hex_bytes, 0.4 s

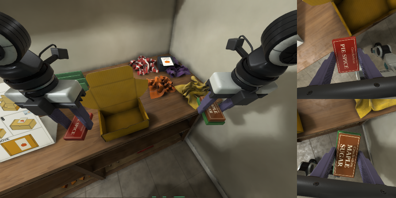R 216 322 233, 0 98 21, 100 0 1, 56. L -220 323 174, 0 100 0, 100 0 0, 55. Base. Head 0 49. Camera 535, 0 75 66, 100 0 0

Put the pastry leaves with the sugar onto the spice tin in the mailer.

800800800800800800A78800800800800800800AC291E821A8B800800
